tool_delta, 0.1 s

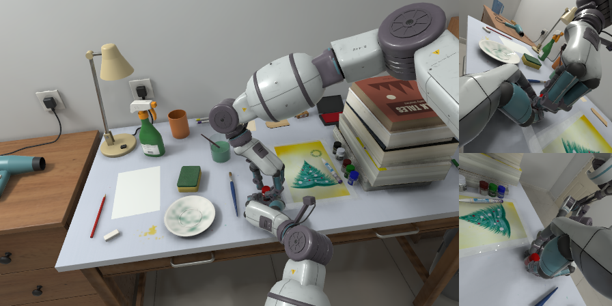R 55 665 639, -2 100 0, 77 2 -64, 15, tips 21 37 153, 34 73 154, 9 73 154. L 50 699 632, 15 43 89, 99 0 -16, 12, tips 23 -34 153, 24 -76 154, 9 -56 78. Camera 713, -5 63 77, 100 8 0

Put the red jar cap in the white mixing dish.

R499501499499501443485t504529490i497485495m499487494 L501500500500500500488t502487497i502513496m500500500
